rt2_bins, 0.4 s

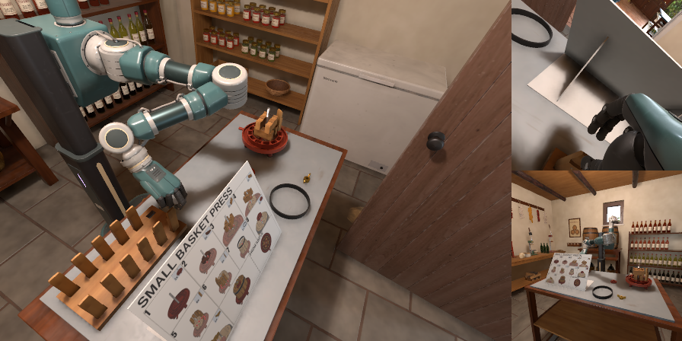R -140 -479 971, 1 0 -100, 3 -100 0, 27, tips 15 26 125, 24 68 126, 7 68 126, -10 41 66, -21 39 60. Base. Camera -418 -841 1549, 64 27 -72, 46 -88 8

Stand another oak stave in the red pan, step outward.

0 118 129 122 129 129 123 183 128 128 128 128 128 128 128 128 128 128 128 128 128 128 128 128 128 128
